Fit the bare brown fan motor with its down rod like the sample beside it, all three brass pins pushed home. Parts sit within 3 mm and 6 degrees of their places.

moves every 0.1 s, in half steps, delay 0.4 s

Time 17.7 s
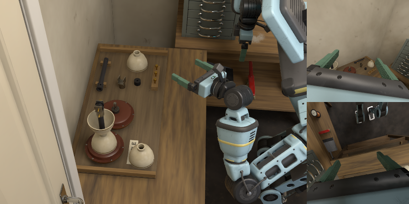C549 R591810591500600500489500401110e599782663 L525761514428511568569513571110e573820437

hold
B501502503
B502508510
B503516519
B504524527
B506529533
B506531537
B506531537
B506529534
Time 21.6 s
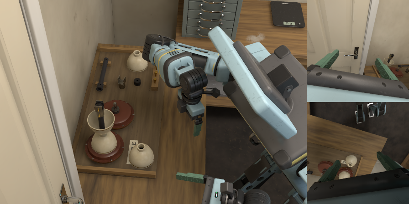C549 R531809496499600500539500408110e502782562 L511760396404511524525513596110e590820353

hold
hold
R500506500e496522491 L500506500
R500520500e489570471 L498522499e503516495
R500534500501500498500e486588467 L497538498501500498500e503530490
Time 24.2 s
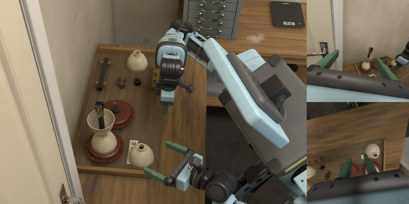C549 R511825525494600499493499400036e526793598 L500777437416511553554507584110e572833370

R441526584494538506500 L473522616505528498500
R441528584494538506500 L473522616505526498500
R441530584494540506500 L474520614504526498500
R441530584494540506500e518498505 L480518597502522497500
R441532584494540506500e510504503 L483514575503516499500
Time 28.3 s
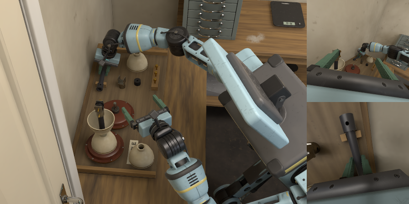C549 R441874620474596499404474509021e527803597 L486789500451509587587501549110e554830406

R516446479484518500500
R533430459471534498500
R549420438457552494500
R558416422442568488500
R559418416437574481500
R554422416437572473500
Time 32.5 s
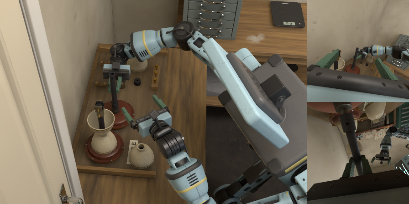C549 R459833554492503400600500492021e534801603 L486789500451509587587501549110e554830406

hold
R500500500500500500514
hold
hold
hold
hold
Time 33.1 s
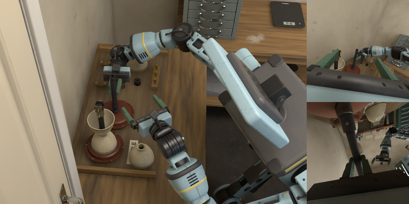C549 R459835554493503400600499493021e533802602 L486789500451509587587501549110e554830406

hold
R501500510
R502500524
R502498545
R504498558
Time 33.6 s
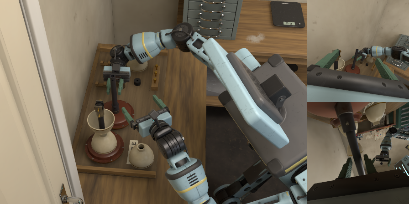C549 R459835554493503400600499493035e533802602 L486789500451509587587501549110e554830406

R503498548
R503500531
R501500514
hold
hold
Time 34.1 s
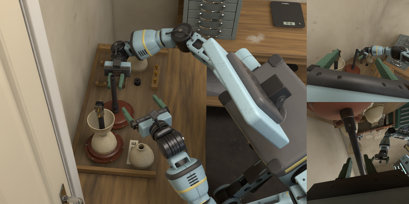C549 R460835561493503400600500493035e533802602 L486789500451509587587501549110e554830406

hold
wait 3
Re506506501
hold
Re506512501
hold
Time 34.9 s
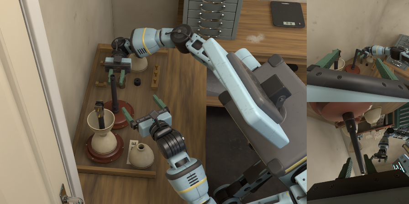C549 R460834567493503400600499493035e533803601 L486789500451509587587501549110e554830406

Re506512501
hold
Re509514500
hold
Re507516499
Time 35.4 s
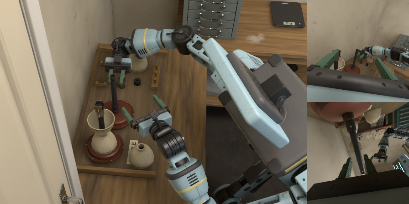C549 R460834567493503400600499493035e534805602 L486789500451509587587501549110e554830406

Re507520499
Re505520498
Re504522498
R500498500e508524498
Re506526497
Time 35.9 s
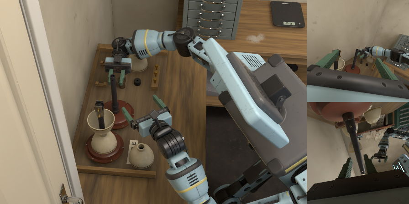C549 R460834567493503400600499493035e535809602 L486789500451509587587501549110e554830406

Re506526494
Re505530491
Re503532490
Re502534488
R500498500502500501500e501534487
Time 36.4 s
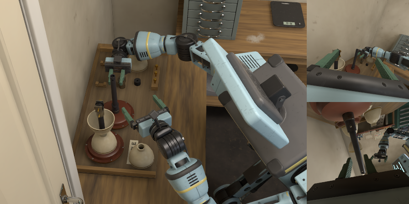C549 R460834567493503400600499493035e537815601 L486789500451509587587501549110e554830406

Re498534483
Re496532482
Re494532478
Re490532476
Re489530475
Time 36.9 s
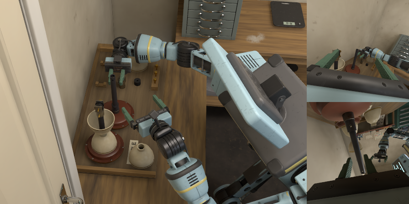C549 R460834567493504400600499493035e538824599 L486789500451509587587501549110e554830406

Re488530473
R500500500
hold
hold
R501500503501502503496 L500504500
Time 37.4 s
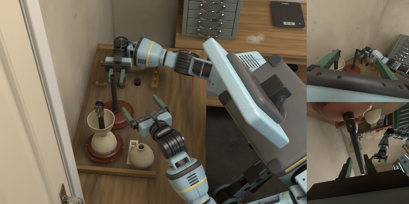C549 R460835567493504400600499493035e536833592 L486789500451509587587501549110e554830406

R507504508507506511500 L497526501508502502500
R516510516516510521500e544502527 L492548502515502506500
R527516529527516534500e568508538 L492548502514500508500
R537522540537520544500e586518535 L496534502510500506500
R544526548548520553500e596526525 L499520502507500504500
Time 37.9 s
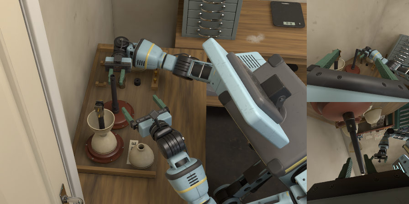C549 R460835567492504400600500492035e535835591 L486789500451509587587501549110e554830406

R551528556559518559500e601528516
R556530564568516559500e602530507
R557530566576512557500e599528499
R557530566580506550500e593522493
R557528566583500545500 L498500499
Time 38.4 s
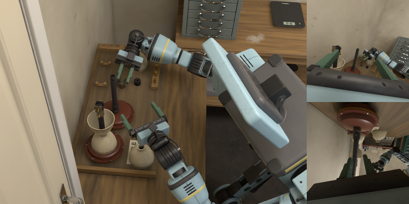C549 R468839576472527408591537483031e555839598 L485799501452497588588500548110e560840407

R558528567587496538500
R562528569589494530500
R561526571591492522500
R561524571592490515500
R564522570593490507500
